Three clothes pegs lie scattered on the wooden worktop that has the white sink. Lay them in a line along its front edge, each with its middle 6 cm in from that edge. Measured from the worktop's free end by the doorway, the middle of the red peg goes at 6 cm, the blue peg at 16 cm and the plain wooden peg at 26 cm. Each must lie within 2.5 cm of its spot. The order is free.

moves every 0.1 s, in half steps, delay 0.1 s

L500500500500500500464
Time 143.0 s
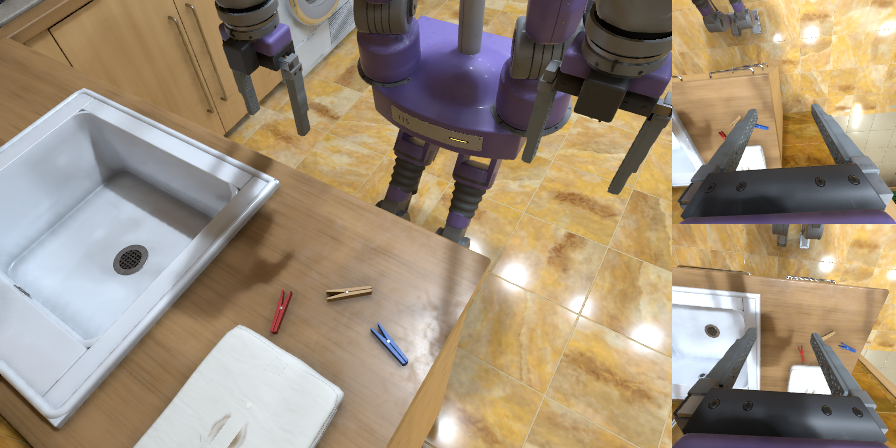C554 R468615378500600500583500444080e500566475 L553604337500600500583500444080e576564434

R494500504 L494506496500496500500
R485500511 L481518493500490500500
R469500520 L465532487500482500500
R454500528 L450546482500474500500
R443500537 L440556479500468500500
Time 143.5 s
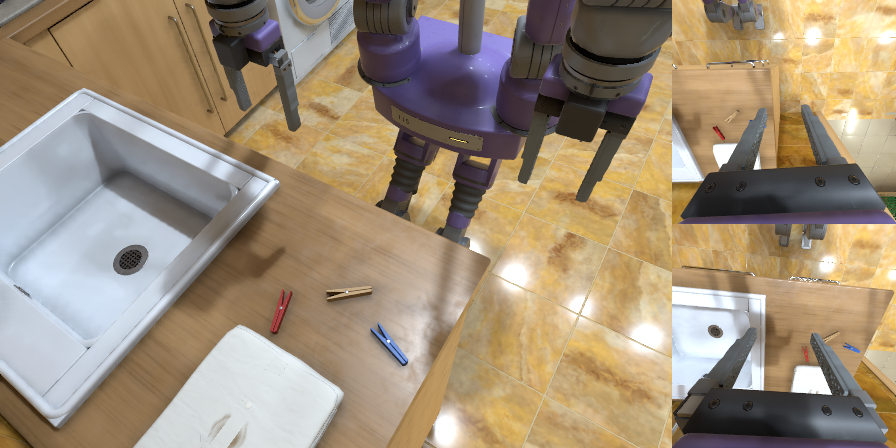C554 R462615382500600500583500444080e500565477 L546611334500600500589500455044e575564432

R433500543 L436560477500464500500
R431500545 L436560475500464500500
R439500541 L436560475500464502500
R454500530 L436562477500464502500
R468500521 L436562477500464500500
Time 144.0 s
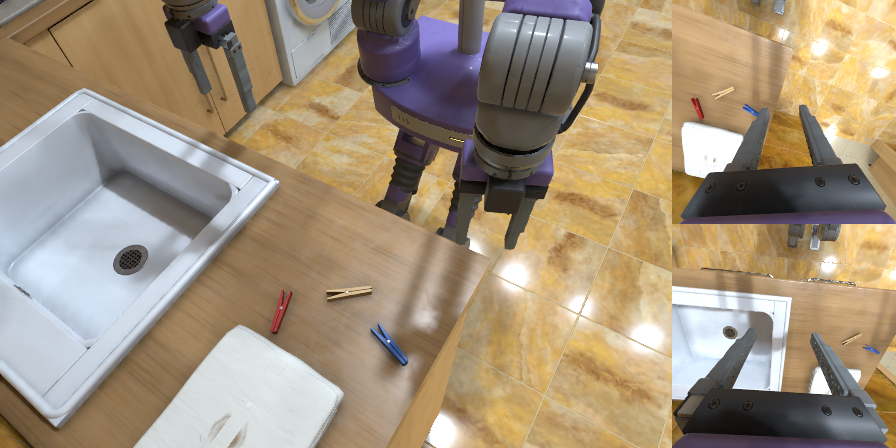C554 R446615393500600500583500444080e499565481 L529628328500600500599500488044e570568423

R481500512 L436562475500466500500
R492500505 L438562475500466500500
L440564477500464500500
L440564479498464502500
L440564479498466502500
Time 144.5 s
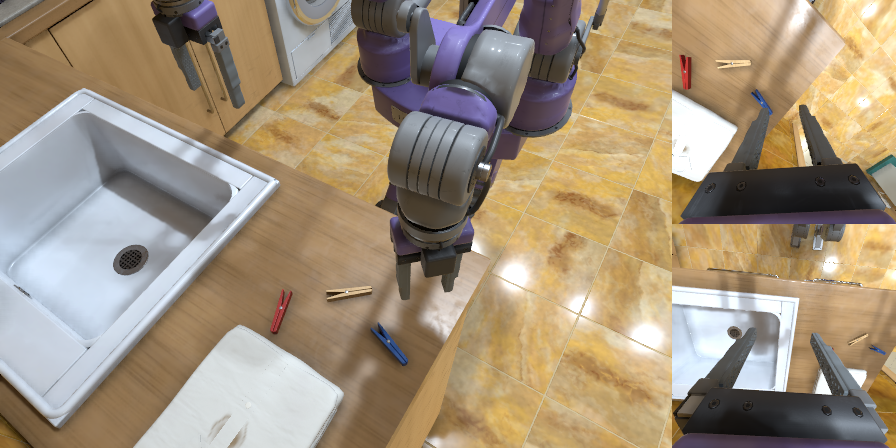C554 R443615395500600500583500444080e499565481 L512645322500600500598500521044e562574412

L444564480500466500500
L455556483500472500500
L469542488500480502500
L483524493500488502500
hold
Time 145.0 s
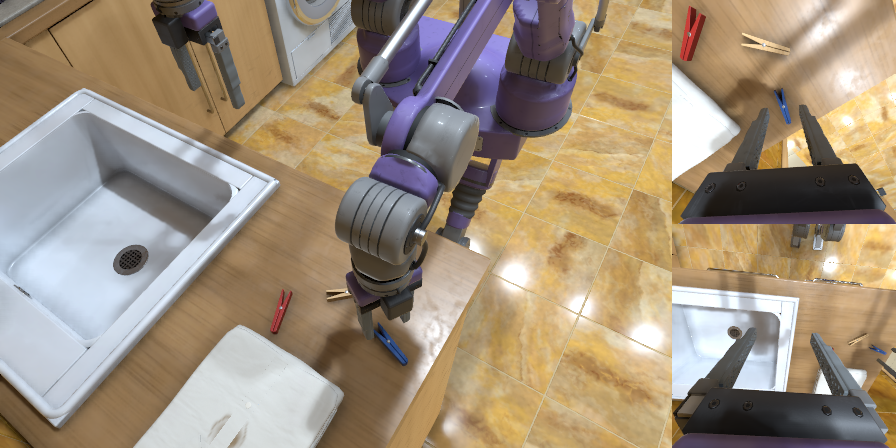C554 R443615395500600500583500444080e499565481 L501658318500600500590500543044e556581405

hold
L500502500
L504512496
L506524494
L507534491
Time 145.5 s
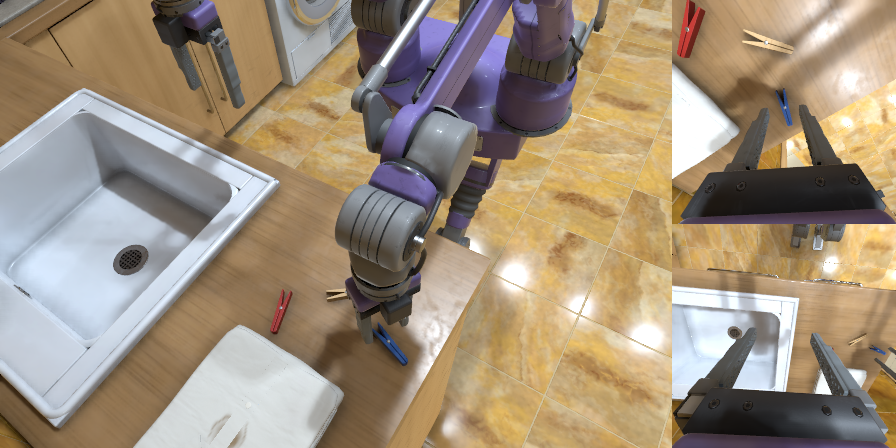C554 R443615395500600500583500444080e499565481 L501661317500600500590500543044e556581405

L507538489
L505532492
L504522494500500500460
L502514496500500500460
L502506498500500500460
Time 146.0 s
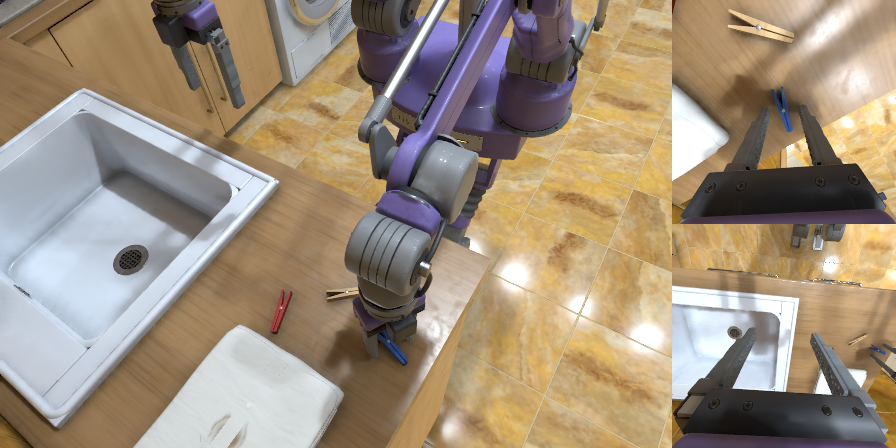C554 R443615395500600500583500444080e499565481 L503669315500600500590500543039e555583402

L500502500500500500461
hold
hold
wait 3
L500486506500502500500
L501470512500506500500
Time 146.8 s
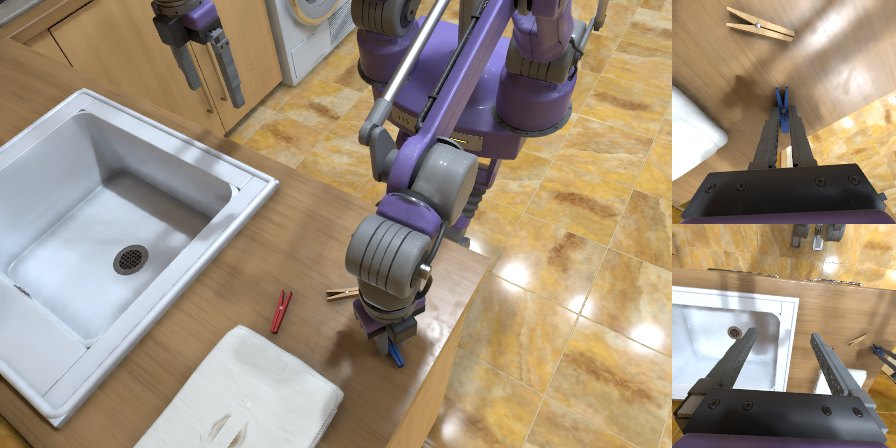C554 R443615395500600500583500444080e499565481 L503668315500600500590500543013e555583403

L502464524498518500500
L501464534498530498500
L501470544500534498500
L500480552502536500500
L500492556502536500500
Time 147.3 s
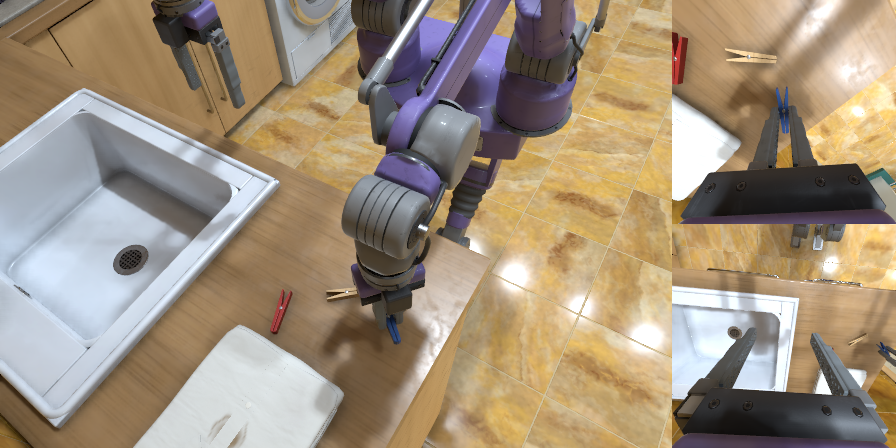C554 R443615395500600500583500444080e499565481 L503660324500600499598500521013e559576411

L503498558500536500500
L503502558500538500500
L502504556500538500500
L500506556502536500500
L500506556502536498500
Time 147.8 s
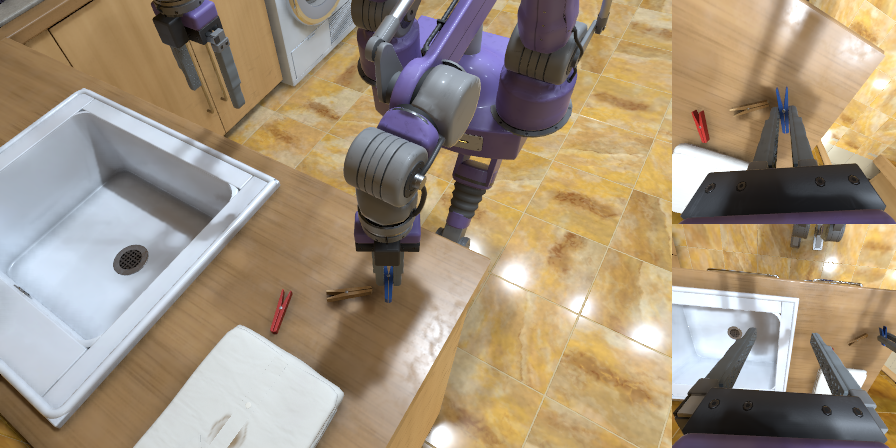C554 R443615395500600500583500444080e499565481 L504660338500600499599500489013e563570420

L502506556500536498500
L500506556500536500500
L502506556500536500500
L502506552500534500500
L501504540502526500500
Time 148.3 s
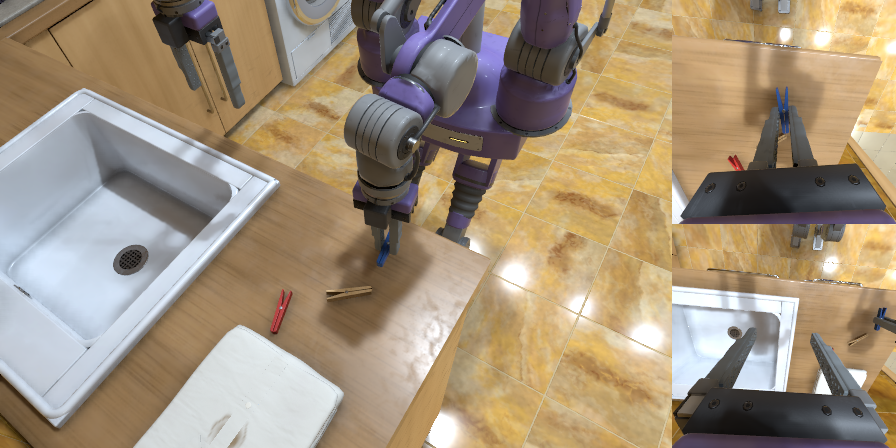C554 R443615395500600500583500444080e499565481 L504661354500600499590499456013e568566429

L500502528502516500500
L499502514500508500500
hold
L500500500
hold
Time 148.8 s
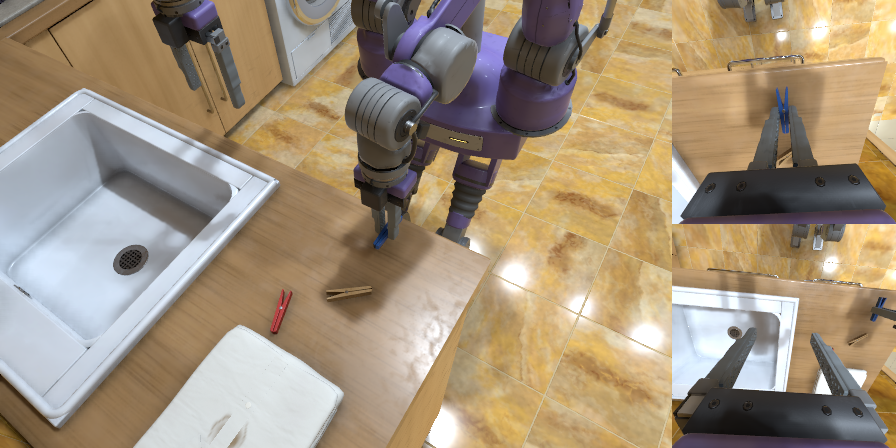C554 R443615395500600500583500444080e499565481 L504662360500600499583499444013e570565433

L500502500
L500516500
L500528500502500500500
L500530498
L500526498500500500531
L500514500500500500500
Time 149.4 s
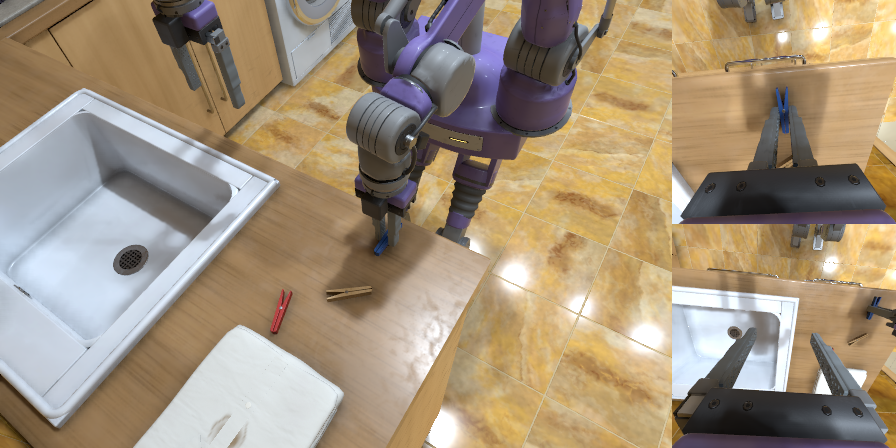C554 R443615395500600500583500444080e499565481 L504668360500600500583500444013e568566430

hold
L500500500
hold
hold
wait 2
L500482500
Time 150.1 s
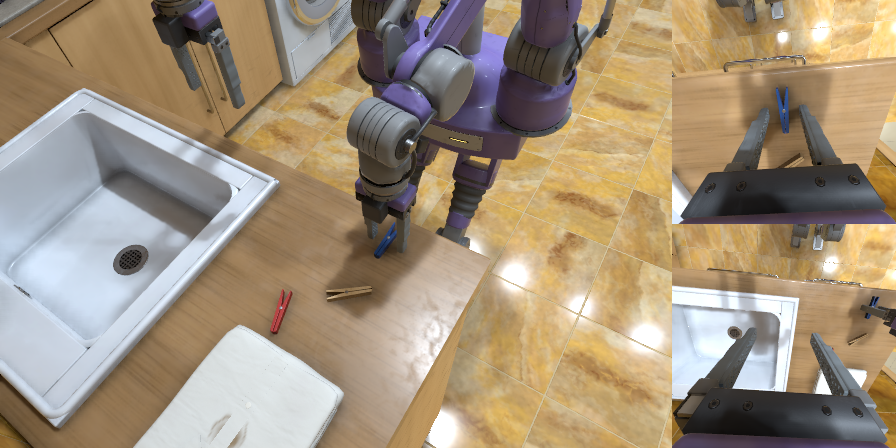C554 R443615395500600500583500444080e499565481 L504669360500600500583500444044e568566430

L498466496500504500500
L493458489500516500500
L488456477500528500500
L481466463500536500500
L474478454500538502500
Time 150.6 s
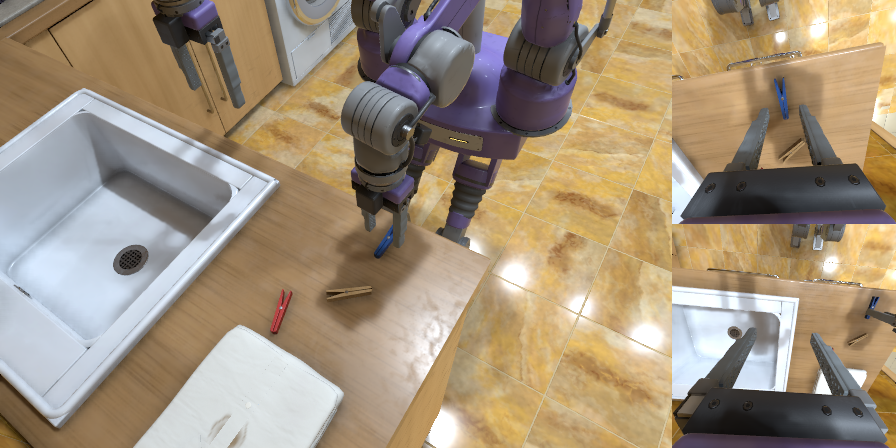C554 R443615395500600500583500444080e499565481 L503660358500600500576500435044e568566431

L470490450500536502500
L470498448498536500500
L472502448498536500500
L474502452500532500500
L479502462500526500500
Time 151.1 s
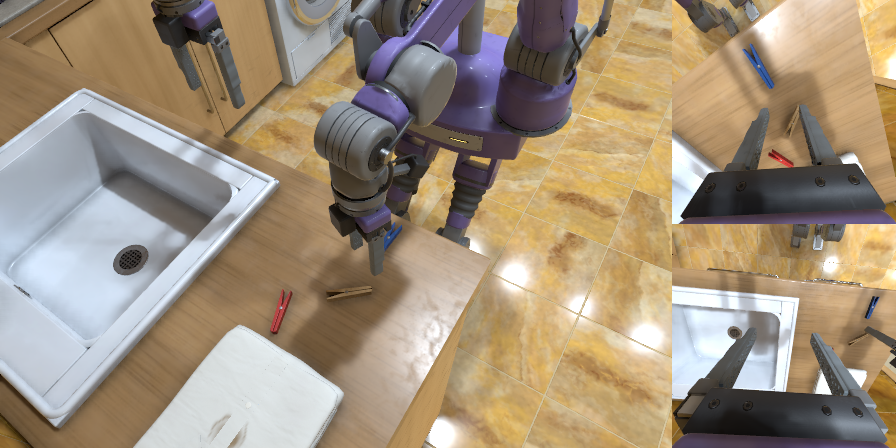C554 R443615395500600500583500444080e499565481 L495657344500600500549500413044e561571421

L486502475498518500500
L493502489
L498500496500502502500
hold
L500500500500500500500
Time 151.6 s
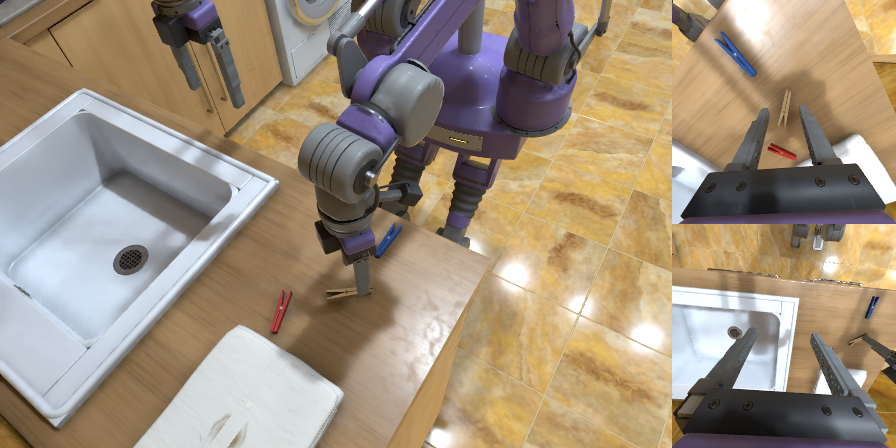C554 R443615395500600500583500444080e499565481 L492658338499600500536500407044e557574416

L498502500
L496514498
L492526497
L488536497
L486542495500500498500
